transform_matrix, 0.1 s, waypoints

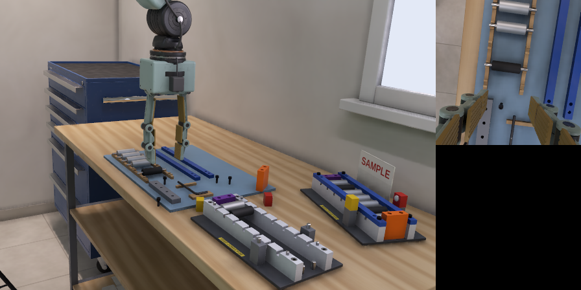R 932 23 91, 0 0 -100, 100 -1 0, 69. Base. Camera 421 -951 429, 55 79 -27, 83 -56 6
matrix: 0.014 1.000 -0.001 0.932 1.000 -0.014 -0.002 0.023 -0.002 -0.001 -1.000 0.091; gripper: 0.069
base: 0.000 0.000 0.000

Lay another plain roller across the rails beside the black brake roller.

matrix: 0.009 1.000 0.003 0.922 1.000 -0.009 0.001 0.131 0.001 0.003 -1.000 0.086
